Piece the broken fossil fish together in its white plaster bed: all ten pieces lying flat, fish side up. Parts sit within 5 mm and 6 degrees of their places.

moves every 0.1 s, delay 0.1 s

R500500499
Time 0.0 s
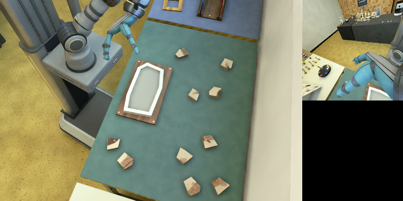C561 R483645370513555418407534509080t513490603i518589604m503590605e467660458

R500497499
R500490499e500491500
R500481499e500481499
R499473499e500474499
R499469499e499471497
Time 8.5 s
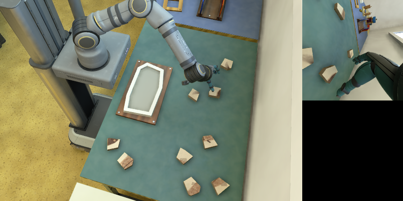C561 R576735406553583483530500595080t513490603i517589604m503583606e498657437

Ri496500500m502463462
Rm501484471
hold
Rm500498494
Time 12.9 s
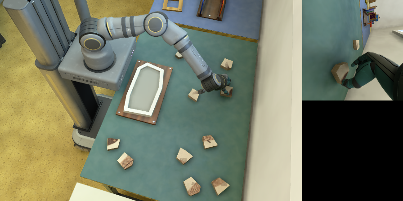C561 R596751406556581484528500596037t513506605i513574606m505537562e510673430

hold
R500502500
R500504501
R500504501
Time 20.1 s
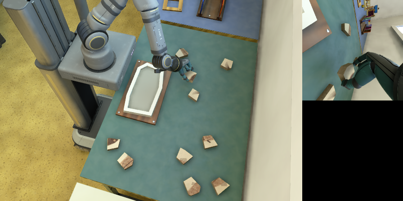C561 R549743420551581471549500587030t513509605i513567605m505538553e488639446

R497500500
Re500502503
hold
hold
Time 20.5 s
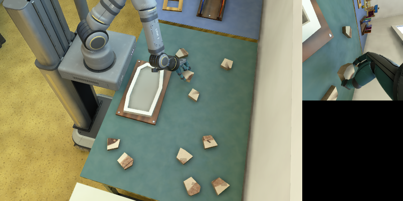C561 R547743421550581471549500587030t513509605i513567605m505538553e488639446

hold
hold
B497500500
B486500500
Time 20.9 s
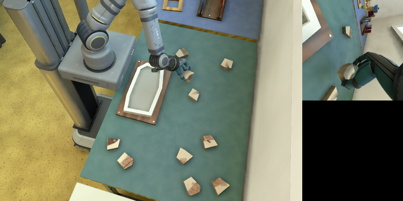C561 R547743421550581471549500587030t513509605i513567605m505538553e487639447

B472500500
R497498500 B458500499
B448500499
B441501500
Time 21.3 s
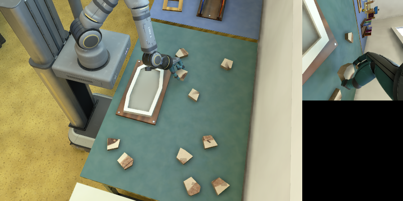C561 R535743424550582471550500587030t513509605i513567605m505538553e472639451

B439501500
B441500499
B447500499
B456500500
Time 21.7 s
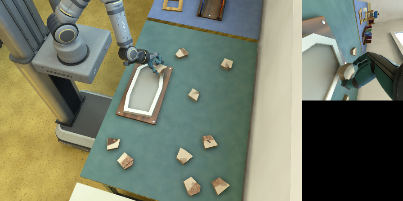C561 R510743431550581471550500587030t513509605i513567605m505538553e448639458

B469500500
B484500500
hold
hold
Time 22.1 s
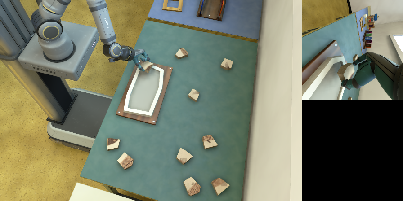C561 R499743434550581471550500587030t513509605i513567605m505538553e440639461

hold
hold
hold
hold
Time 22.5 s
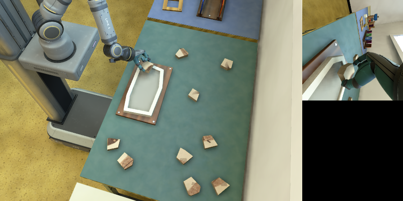C561 R499743434550581471550500587030t513509605i513567605m505538553e440639461

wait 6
R500501499
R500503499
R500505499
R500506500
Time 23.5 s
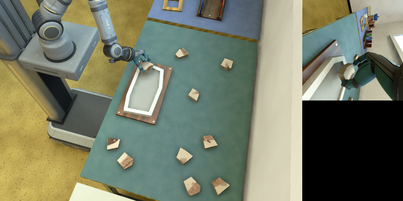C561 R499744434550581471550500587030t513509605i513567605m505538553e441640461

R500507500
R500507500500499501500
R500507499
R500505499
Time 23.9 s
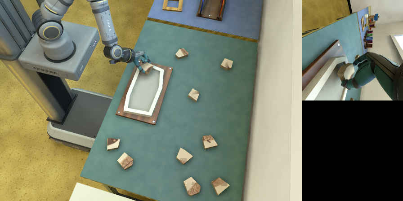C561 R499747434550582471549501587030t513509605i513567605m505538553e443642461

R500505499
R500505499
R500505499
R500506500
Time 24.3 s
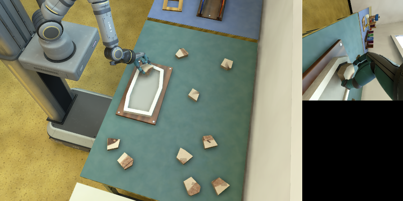C561 R500748434550582471549501587030t513509605i513567605m505538553e444643461

R499506501
R499506501
R499504501
R499503500
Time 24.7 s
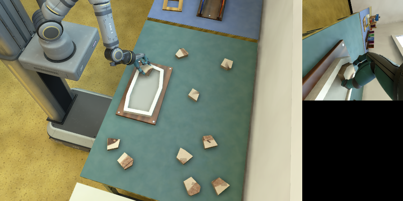C561 R499750435550582471549501587030t513509605i513567605m505538553e445644461

hold
R499501500
hold
R500501500500500500500
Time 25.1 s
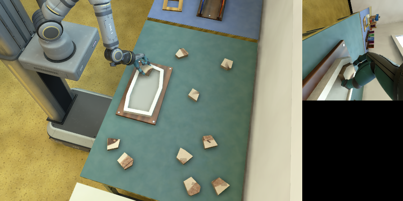C561 R499751435550582471549501587030t513509605i512567605m505538553e446645461

hold
hold
R500499499
hold
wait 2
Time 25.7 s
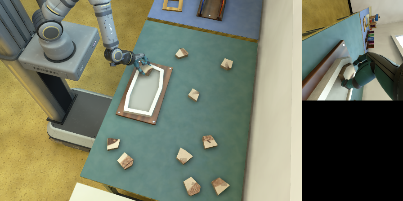C561 R499751435550582471549500587030t513509605i513567605m505538553e446645461

R500500500t500514498i501487498
Rt500503500i500497500
Rt500499500i500501500
Rt500499500i500501500
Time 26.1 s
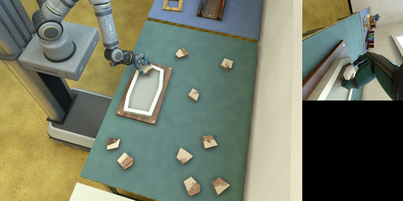C561 R499751435550582471549501587033t513507605i512568605m505538553e446645461

Rt500499500i500502500
Rt500498500i500503500
Rt500495500i500507500m500499502
Rt500496500i501507500m500499506
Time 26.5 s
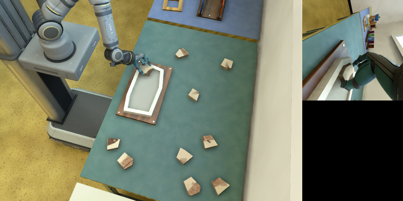C561 R499751435550582471549501587037t513505605i512572605m505537553e445645461

Rt500498500i501504500m500499506
Ri500501500m500500505
R500500499t500501500m500500504
Rm500500503
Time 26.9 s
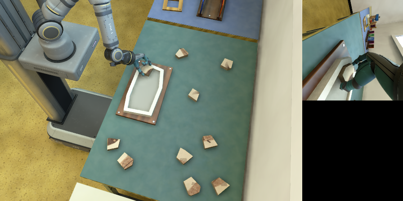C561 R499751435550582471549501587040t513503605i512576605m505536560e445645461

Ri500499500
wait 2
R500492499t500496500i500504500
R499485498i500505500
R497477493500503500500i500504500
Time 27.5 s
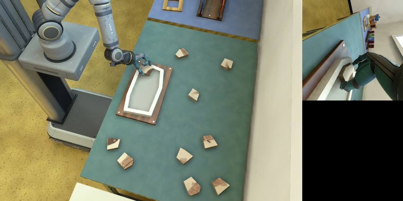C561 R499750435550582471549501587042t513502605i512577605m505536562e444643461

R495475485500506500500i500501500
R491480471501510500500
R486489458501514501500
R482496445501519501500e503499486
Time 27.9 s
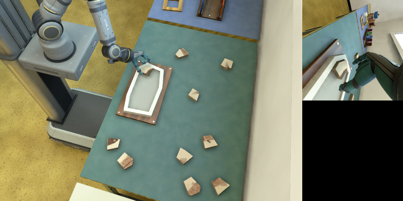C561 R497742429548582468555500583046t513499605i512580605m505536562e439637457

R479499437501522501500e508503485
R477500431501524501500e510505483
R477500429501525501500e511506480
R476500428500525501500e512508478
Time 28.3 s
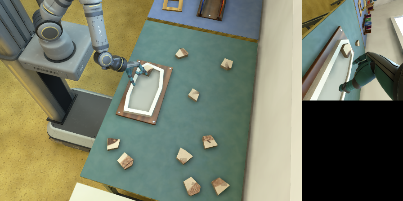C561 R490742409538583459574500568046t513499605i512580605m505536562e442639452

R476500428500525501500e512509477
R476499429501525500500e512510475
R476499429501526500500
R476499429501525500500
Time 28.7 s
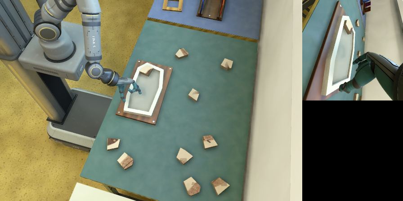C561 R481742385524584451590500544046t513499605i512580605m505536562e446642443

R477501428501525501500
R477505428501525501500e512519469
R477510429501525500500e513524468
R479514436500523500500
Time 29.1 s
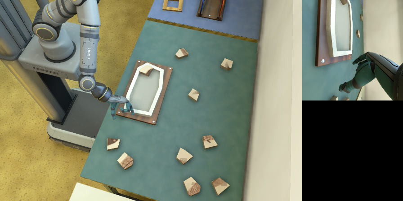C561 R473743362509585447599500517046t513499605i512580605m505536562e449648433

R482517446500519500500
R487515460500514500500
R491512472500510500500
R495509484
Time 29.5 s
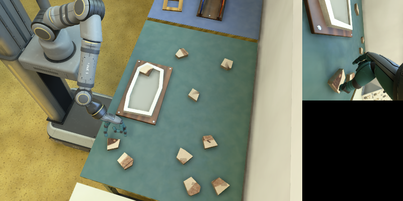C561 R466748344498585447600500496046t513499605i512580605m505536562e452655424

R498507492500503500500
hold
hold
hold
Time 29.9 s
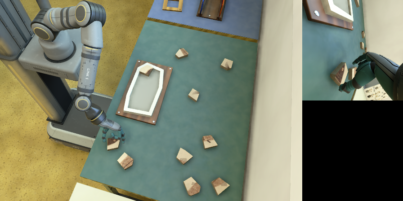C561 R465750342496585447600500493046t513499605i512580605m505536562e452657423

R500500500
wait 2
R498508499500499500500t500505500i500495500
R497515498
R497517497i500495500
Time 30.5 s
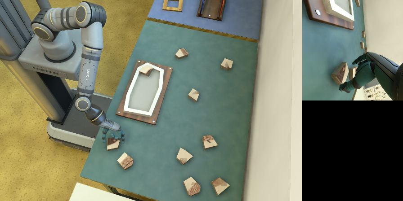C561 R465752341496585447600500493041t513503605i512576605m505536562e452658422

R498513498500499500500t500504500i500495500
Rt500504500i500495500
R500503500i500495500
Rt500503500i500495500
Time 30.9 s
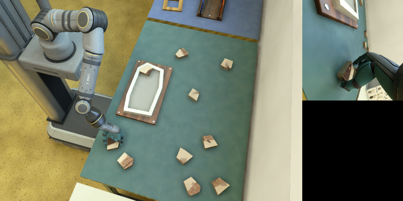C561 R464756341497585447600500494034t513507605i512570605m505536562e453661420

Rt500503500i500495500
Rt500504500i500495500
hold
Rt501510499i501489499m500500498
Rt501518498i502483497m500500497
Rt501519497i502482496
Rt501521497i502479496m500500497
Ri502480496
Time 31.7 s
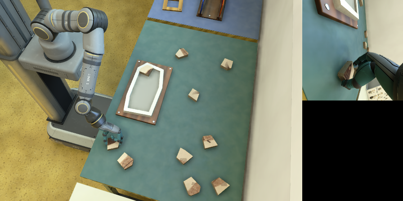C561 R465756341497585447600500494029t513509604i512566605m505537558e453661420

Rm500500497
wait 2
R500492500m500500498
R501484501
R504475507500497500500e496482512
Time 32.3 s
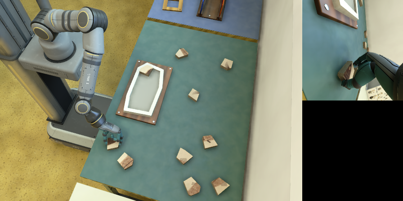C561 R465754341497585447600500494029t513509605i512566605m505537555e453659420

R508470516500493500500m500501498e494477518
R514470531500487500500e493474524
R521473545500482500500
R528482559500476500500
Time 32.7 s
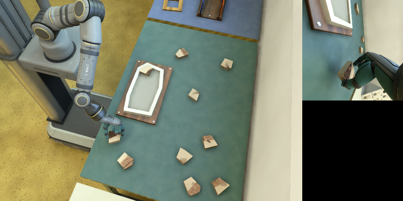C561 R469744349503585447600500506029t513509605i512566605m505538553e451651428

R532490568500472500500
R535497573500469500500e494485530
R536499575501468500500e495489529
R537500576501468500500e495491528
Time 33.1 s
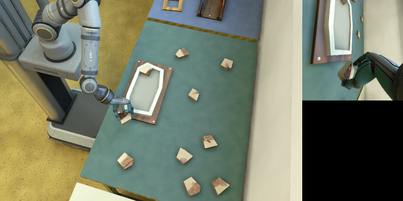C561 R481742372520585450593500538029t513509605i512566605m505538553e448645438

R537500576501468500500e495492526
R537500576500468500500e495494525
R537500575500468500500e496496524
R537501575500468500500e498499522
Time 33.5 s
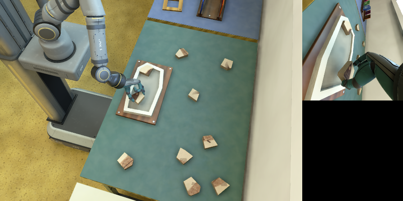C561 R494742397536585461573501568029t513509605i512566605m505538553e447643446

R537502574501469500500e501503520
R533503566501472500500e503506518
R528504557501476500500
R521504542500482500500
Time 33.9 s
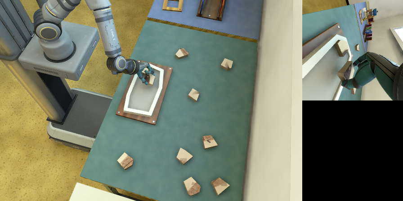C561 R506743420546585475547500588029t513509605i512566605m505538553e447644453

R515503529500487499500
R508503516
R503504507501496500500
R501503502
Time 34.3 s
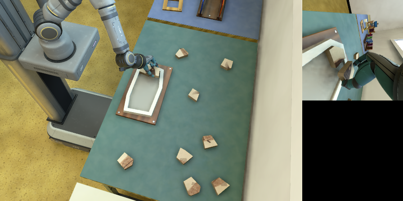C561 R509744428549585480537500593029t513509605i512566605m505538553e448646454

hold
hold
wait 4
R500501499
R500503500
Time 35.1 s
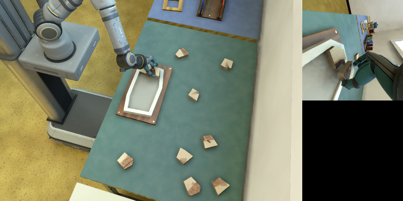C561 R510745428549585481536500593029t513509605i512566605m505538553e449646454

R499505500499500501500
R499506499
R499506499
R500505499
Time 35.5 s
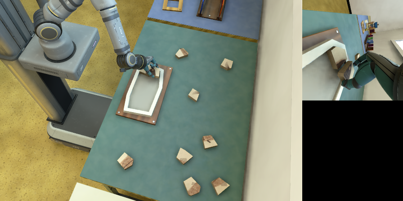C561 R509747428549585480536501593029t513509605i512566605m505538553e450647454

R500505499
R500505499
R499506500
R500506501
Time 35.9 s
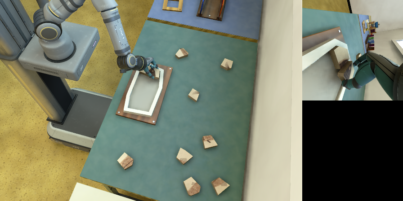C561 R509749428549585480537501593029t513509605i512566605m505538553e451648454

R500505503
R501504504
R501503504
R501502503
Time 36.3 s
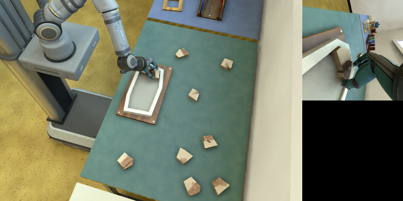C561 R510750429548585480537501593029t513509605i512566605m505538553e451649454

hold
hold
R500500500
Rt500521496i503481496
hold
